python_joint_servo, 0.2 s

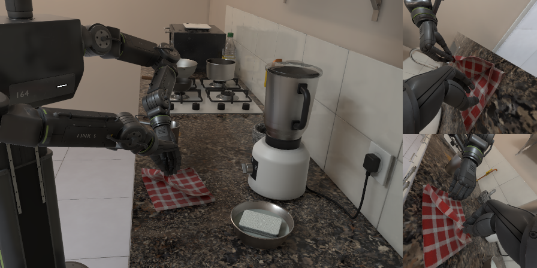R joints 82 17 -104 92 95 -26 -36, 473 124 88, 22 21 -95, -17 97 18, 0, tips 12 35 105, 18 43 106, 4 40 106, -11 38 102, -23 40 91. L joints 13 76 -49 136 24 -40 25, 384 218 38, 24 10 -97, -69 71 -10, 17, tips 13 -25 104, 18 -55 106, 3 -54 105, -12 -56 103, -25 -58 93. Torso joints 823. Camera 1042 -517 569, -54 74 -40, 80 60 5
right.servo_j([1.437, 0.293, -1.810, 1.598, 1.659, -0.455, -0.636])
right.gripper.move(0.000)
right.move_thumb(0.012, 0.035, 0.105)
right.move_index(0.018, 0.043, 0.106)
right.move_middle(0.004, 0.040, 0.106)
right.move_ring(-0.011, 0.038, 0.102)
right.move_little(-0.023, 0.040, 0.091)
left.servo_j([0.223, 1.321, -0.847, 2.371, 0.412, -0.700, 0.430])
left.gripper.move(0.017)
left.move_thumb(0.013, -0.025, 0.104)
left.move_index(0.018, -0.055, 0.106)
left.move_middle(0.003, -0.054, 0.105)
left.move_ring(-0.012, -0.056, 0.103)
left.move_little(-0.025, -0.058, 0.093)
torso.move(0.823)

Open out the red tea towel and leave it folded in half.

right.servo_j([1.437, 0.297, -1.810, 1.602, 1.659, -0.457, -0.636])
right.move_thumb(0.018, 0.072, 0.084)
right.move_index(0.015, 0.020, 0.094)
right.move_middle(0.004, 0.029, 0.100)
right.move_little(-0.023, 0.041, 0.091)
left.servo_j([0.346, 1.309, -0.841, 2.270, 0.645, -0.758, 0.313])
left.gripper.move(0.034)
left.move_thumb(0.013, -0.017, 0.104)
left.move_index(0.018, -0.063, 0.106)
left.move_middle(0.003, -0.062, 0.105)
left.move_ring(-0.011, -0.062, 0.102)
left.move_little(-0.024, -0.064, 0.092)
